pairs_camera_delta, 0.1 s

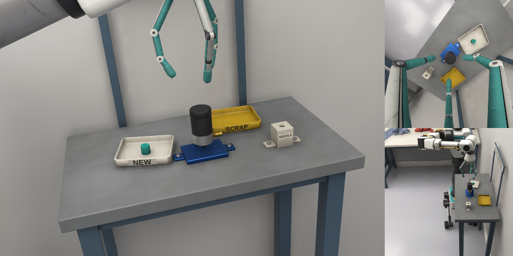R 8 -112 782, 9 89 44, -41 -37 83, 79, tips 0 -45 200, 40 23 200, -40 23 200. Camera 1294, -9 -89 -45

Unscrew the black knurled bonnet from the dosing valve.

position x=+4 y=+32 z=+24 rotation rx=+0.4 ry=-1.4 rz=-0.6 grip=-21 thumb thumb_x=+0 thumb_y=+12 thumb_z=+0 index index_x=-10 index_y=-6 index_z=+0 middle middle_x=+11 middle_y=-6 middle_z=+0
